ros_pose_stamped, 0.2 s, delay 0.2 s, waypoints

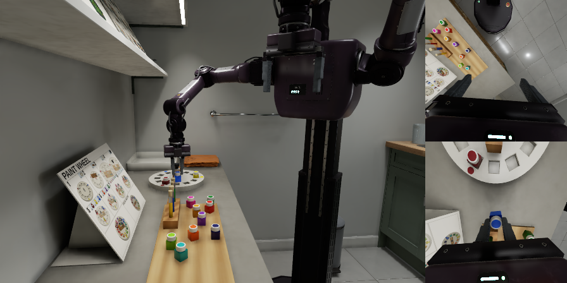R 326 -479 127, 0 1 -100, -80 61 1, 25. L 490 82 486, 0 0 -100, 0 100 0, 110. Base. Camera 1091 334 470, -77 -62 -18, -63 78 1
right_pose: {position: {x: 0.3262, y: -0.4793, z: 0.1273}, orientation: {x: -0.444, y: 0.896, z: 0.005, w: 0.002}}
right_gripper: {position: 0.0252}
left_pose: {position: {x: 0.4903, y: 0.0824, z: 0.4857}, orientation: {x: 0.000, y: -1.000, z: -0.001, w: 0.001}}
left_gripper: {position: 0.1100}
base: {forward: 0.0000, left: 0.0000, turn_left: 0.000}

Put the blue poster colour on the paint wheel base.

right_pose: {position: {x: 0.2926, y: -0.5874, z: 0.1270}, orientation: {x: -0.475, y: 0.880, z: -0.001, w: 0.002}}
right_gripper: {position: 0.0002}
left_pose: {position: {x: 0.4900, y: 0.0827, z: 0.4858}, orientation: {x: 0.000, y: -1.000, z: 0.000, w: 0.000}}
base: {forward: 0.0002, left: 0.0001, turn_left: 0.000}
